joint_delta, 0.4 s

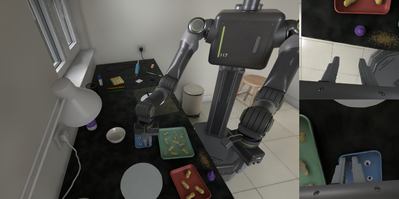R joints 38 17 63 17 -100 -27, 616 -314 17, 0 0 -100, 48 -88 0, 11. L joints 51 -9 62 0 -106 148, 639 54 103, 6 -3 -100, -76 -65 -2, 39. Torso joints 691. Camera 1056 -58 632, -73 -38 -57, -43 90 -5

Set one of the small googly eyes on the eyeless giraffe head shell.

R500499490499510497500 L501500497500501500500
